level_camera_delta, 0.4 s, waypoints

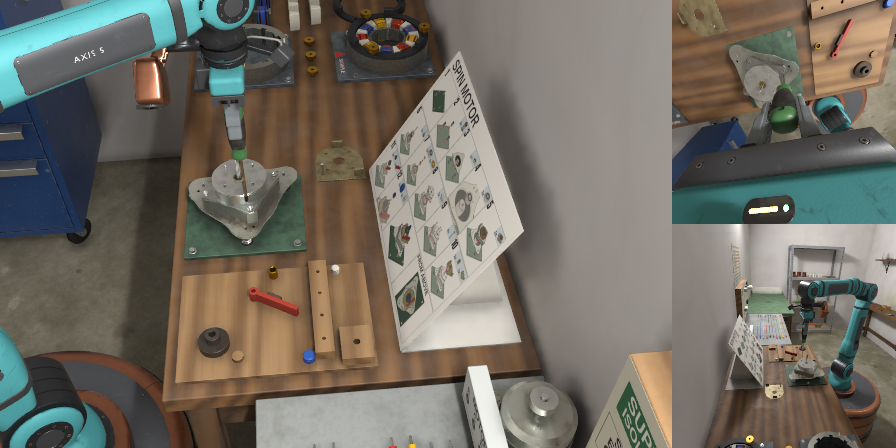R -167 743 923, 0 100 0, 8 0 -100, 31. Camera 1801, -1 73 69, 100 1 0

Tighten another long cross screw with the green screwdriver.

R436497515500462499490
